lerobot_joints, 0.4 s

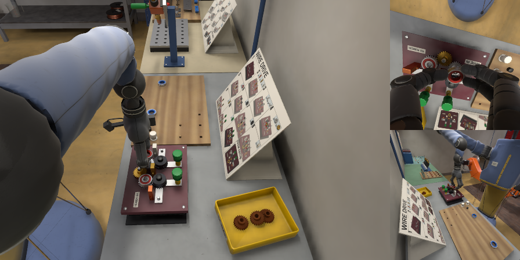R joints 118 41 -117 130 -71 12 90, 589 -192 109, -1 0 -100, 8 100 0, 26, tips 0 -25 159, 15 20 158, -15 27 161. Torso joints 608. Base. Camera 590 -725 730, 21 67 -71, 96 -29 1
{"j1.pos": 118.5, "j2.pos": 41.4, "j3.pos": -116.8, "j4.pos": 129.6, "j5.pos": -71.3, "j6.pos": 11.8, "j7.pos": 89.6, "grip.pos": 17, "thumb_x.pos": 0.0, "thumb_y.pos": -25.1, "thumb_z.pos": 158.8, "index_x.pos": 15.2, "index_y.pos": 20.3, "index_z.pos": 157.6, "middle_x.pos": -15.2, "middle_y.pos": 27.4, "middle_z.pos": 160.9, "t1.pos": 607.9, "forward.pos": 0.0, "left.pos": 0.0, "turn_left.pos": 0.0}

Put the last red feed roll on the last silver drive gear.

{"j1.pos": 115.9, "j2.pos": 41.3, "j3.pos": -117.5, "j4.pos": 129.3, "j5.pos": -70.6, "j6.pos": 8.9, "j7.pos": 89.3, "grip.pos": 8, "thumb_x.pos": 0.0, "thumb_y.pos": -18.4, "thumb_z.pos": 155.6, "index_x.pos": 15.2, "index_y.pos": 20.1, "index_z.pos": 157.5, "middle_x.pos": -15.2, "middle_y.pos": 17.3, "middle_z.pos": 156.8, "t1.pos": 607.9, "forward.pos": 0.0, "left.pos": 0.1, "turn_left.pos": 0.0}
